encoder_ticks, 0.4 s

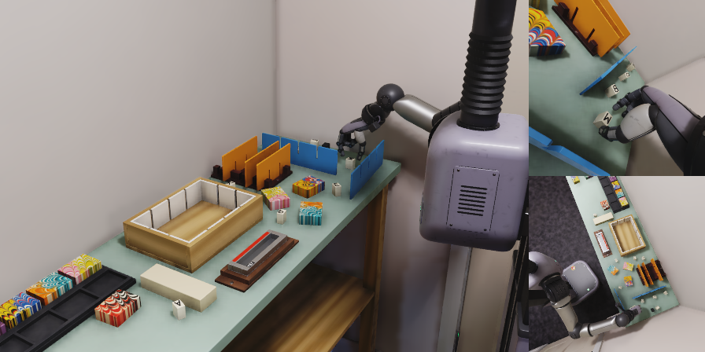R joints 144 130 55 108 -118 -72 0, 346 -507 41, 0 0 -100, 96 -28 0, 22, tips 13 15 105, 13 63 105, 5 37 63, -9 34 55. Torso joints 694. Base. Camera 86 1042 734, 28 -85 -44, -95 -31 -1
3681,3527,2673,3277,707,1234,2053,22,13,15,105,13,63,105,5,37,63,-9,34,55,694,0,0,2048

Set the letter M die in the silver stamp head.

3690,3541,2650,3269,692,1252,2043,12,13,22,105,13,55,105,5,37,63,-9,34,55,694,0,0,2048
